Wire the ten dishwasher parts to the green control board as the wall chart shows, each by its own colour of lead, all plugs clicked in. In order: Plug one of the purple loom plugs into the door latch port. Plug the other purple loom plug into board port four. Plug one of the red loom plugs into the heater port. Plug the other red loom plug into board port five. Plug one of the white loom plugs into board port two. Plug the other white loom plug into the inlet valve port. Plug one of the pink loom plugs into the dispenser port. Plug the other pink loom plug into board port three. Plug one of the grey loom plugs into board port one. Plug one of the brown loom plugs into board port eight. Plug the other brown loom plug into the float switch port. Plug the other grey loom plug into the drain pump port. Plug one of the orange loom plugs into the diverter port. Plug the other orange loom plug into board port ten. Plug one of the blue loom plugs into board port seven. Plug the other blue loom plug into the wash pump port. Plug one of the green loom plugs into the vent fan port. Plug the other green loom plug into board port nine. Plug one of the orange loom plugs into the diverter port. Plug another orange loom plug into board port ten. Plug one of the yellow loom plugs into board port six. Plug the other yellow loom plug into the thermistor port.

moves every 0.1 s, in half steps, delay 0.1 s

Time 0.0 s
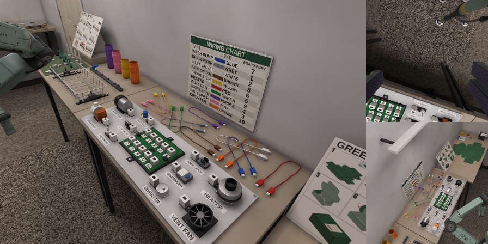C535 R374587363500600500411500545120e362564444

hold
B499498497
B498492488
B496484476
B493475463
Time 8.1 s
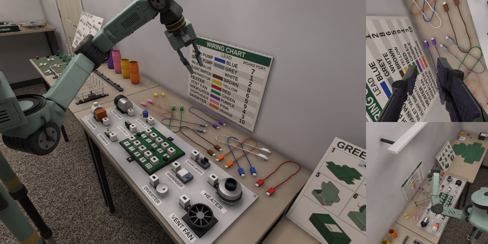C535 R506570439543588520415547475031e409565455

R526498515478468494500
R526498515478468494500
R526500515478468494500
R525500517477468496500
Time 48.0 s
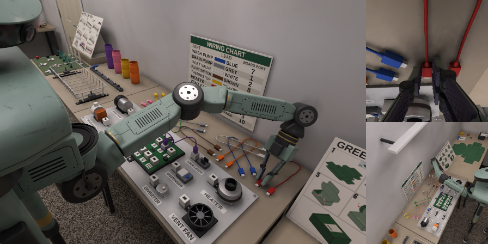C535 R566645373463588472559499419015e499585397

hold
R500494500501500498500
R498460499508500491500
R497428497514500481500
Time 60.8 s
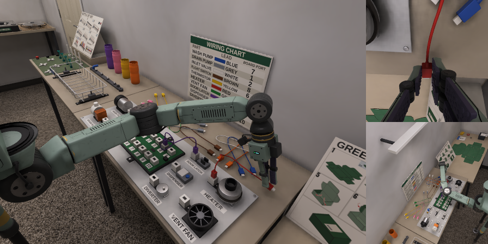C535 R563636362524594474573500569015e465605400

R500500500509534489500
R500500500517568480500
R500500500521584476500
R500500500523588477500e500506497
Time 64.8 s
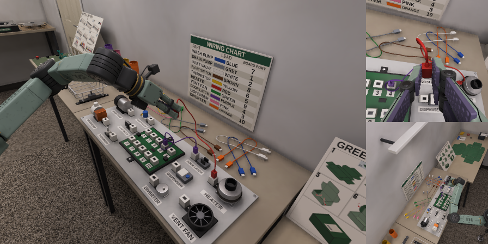C535 R487593396564569535566475429015e380580427

hold
hold
hold
hold
R489542509515502498500
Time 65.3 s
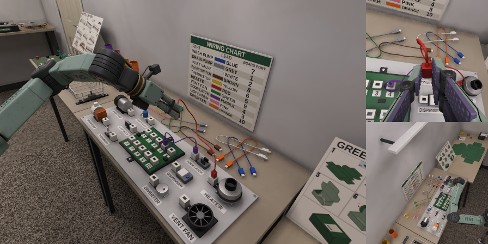C535 R487593396564569535566475429015e381580427

R481586518531504492500
R481616518540504490500
R484616512539504492500
R486612507534504495500
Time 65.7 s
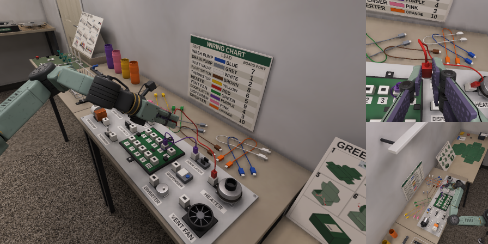C535 R484610399568557547563488423015e376586430

R486606507524502497500
R492568506514502499500
R496528502
hold
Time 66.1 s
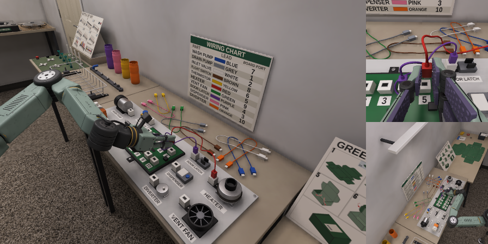C535 R482627400570548554562498421015e376591431

hold
hold
hold
R502498501
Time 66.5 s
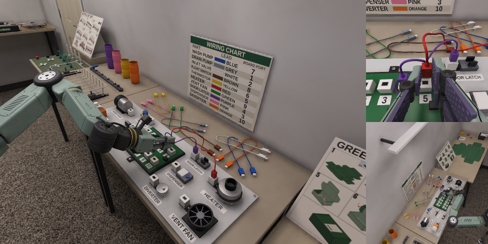C535 R482628400569548554561499421015e376591431

R503498503
hold
hold
hold
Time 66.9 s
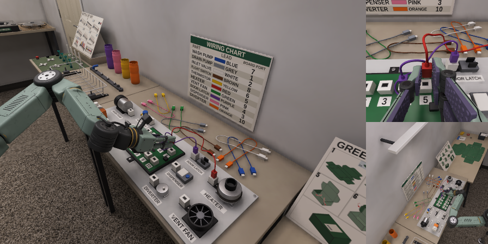C535 R482628400569548554561499421015e376591431

R499516502
R496528502497498500500
R496528502
R499518502
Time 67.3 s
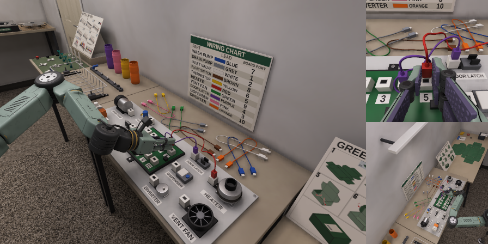C535 R482631401569549554562498422015e376593432

R500512500
R500512500
R500514500
R502516501500500503500
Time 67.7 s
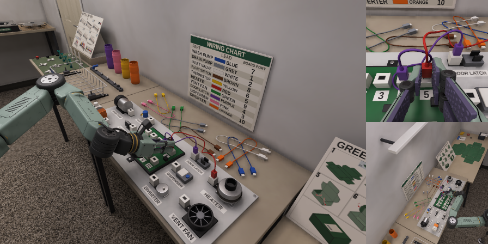C535 R482634401569549554562498422015e376594432

R502520501498500506500
R503526503493500508500
hold
R502518501
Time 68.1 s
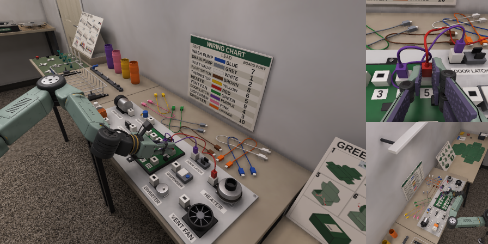C535 R482636401568550553562498422015e377596432

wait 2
R502506501497500503510
R502500501497500503511e498488499
R502498501e498488499
hold
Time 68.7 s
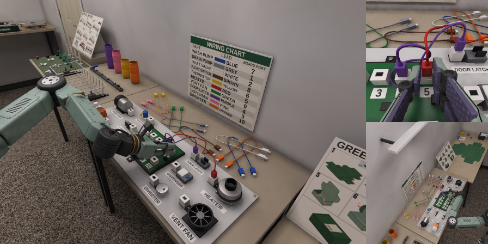C535 R482636401568552553562498422023e377594432

hold
R495496496
R470478476
R446454458497500500504
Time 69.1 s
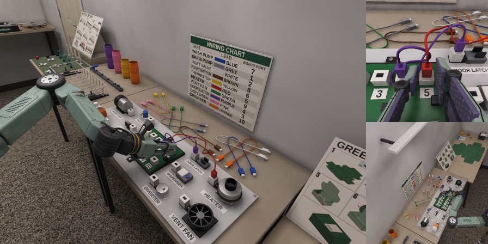C535 R481635400567552552562498422026e376593432

R455424469486500501500
R481402488473498500500
R500392503463496500500
R503390503460494500500
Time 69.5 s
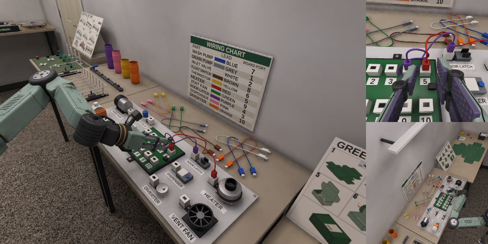C535 R474622395567557548563491422030e371590432

R502392504462494501500
R506392505462494504500
R528410517463494505500
R556428528463492505500
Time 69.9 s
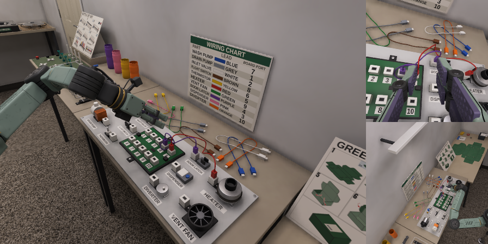C535 R475600396565568533566471430030e370587432

R580460539463490505500
R592486544465490504500
R598498546466490505500
R598502546466490508500
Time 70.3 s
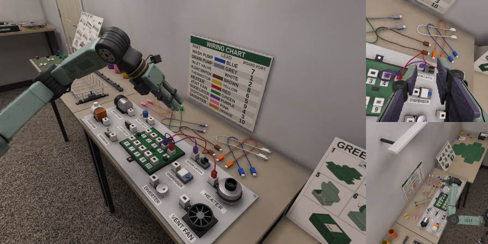C535 R489590403560578517571457444030e381585428

R598506546466490508500
R591514545469488508500
R561512530480492504500
hold
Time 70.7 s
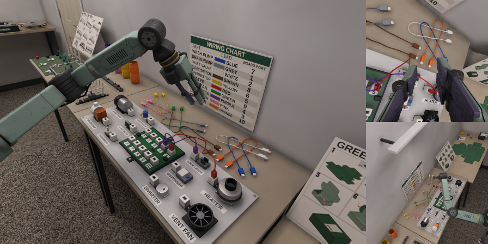C535 R508590412554584501578450461030e398585421

R502500501501498498500
R499500502
hold
B501499500
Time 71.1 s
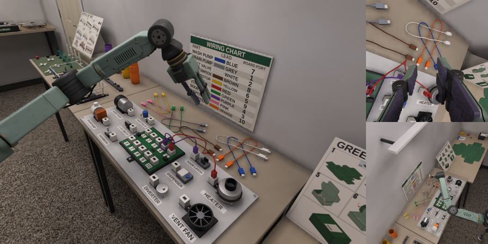C535 R511591414554584499579450464030e401585419

B503496500
B507490500
B512482500
B518474500
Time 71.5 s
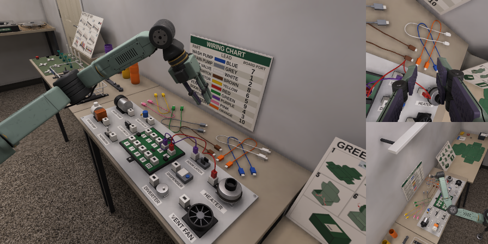C535 R513591414554584499578449464030e402585419

B522468500
B526463500
B528460500
B529458500
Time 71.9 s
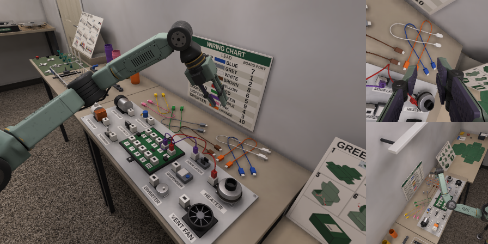C535 R530591409554584500578449464030e422585414

B529458500
B527460500
B526462500
B522468500
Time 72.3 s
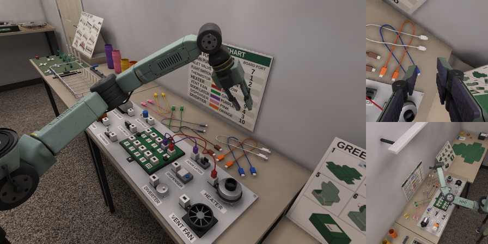C535 R548591405554584500578450464030e437585410

B519473500
B514479500
B509486500
B504494500
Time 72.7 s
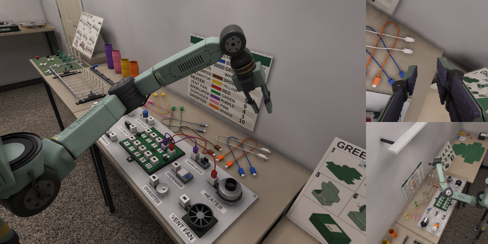C535 R562591401554584500579450464030e451585406

hold
hold
hold
hold
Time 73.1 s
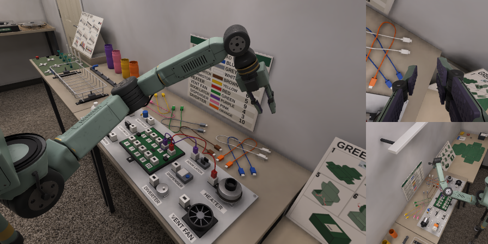C535 R563591401554584500578450464030e453585406

hold
hold
R515538508488496505500
R529576515474490512500
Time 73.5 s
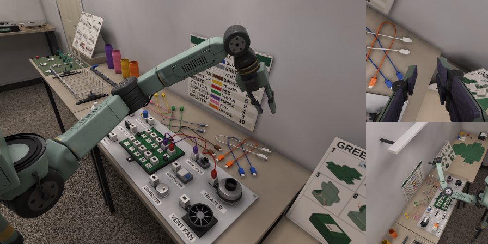C535 R564593401553585498579449466030e453586406

R532602518466488515500
R523602513467488516500
R516604509470486516500
R516602509471486515500
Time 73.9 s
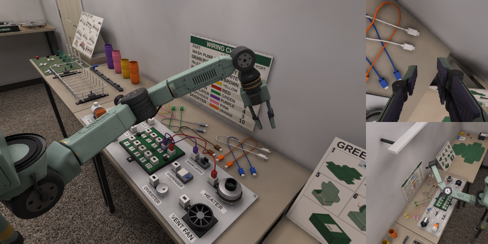C535 R570614404544588482587453485030e460596403

R516604509474490514500
R515598508477486514500
R509564505474460517500
R503524503470432522500
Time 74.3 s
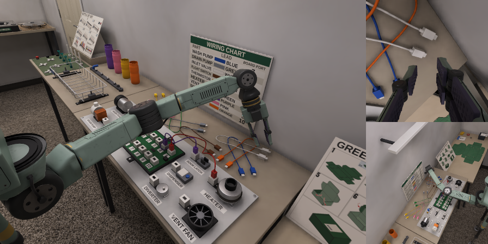C535 R572632405538588471592460501030e465602400

R499500502465418525500
R499498502463414526500
R502500501463414526500
R501500498465418525500e497504503
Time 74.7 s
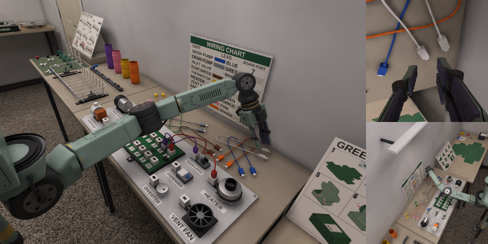C535 R573633406539588472575487566030e464604401

R500498500477448517500
R500500500491478508500
hold
hold
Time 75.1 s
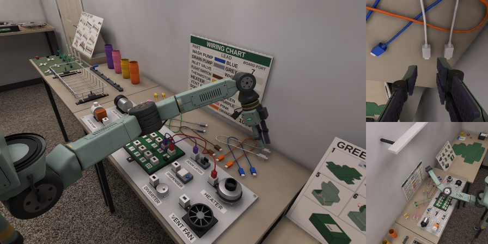C535 R573633406539588472557500582030e464604401

hold
hold
R497500500
hold
hold
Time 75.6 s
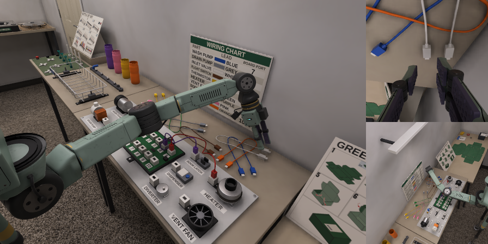C535 R572633406539588473557500582030e464604401

hold
R504534495502498501500
R507566492502496501500
R505572494
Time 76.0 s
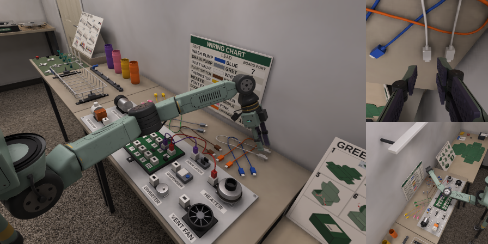C535 R573640405539588474556500583030e464608401

R503548500
R500520500
hold
hold
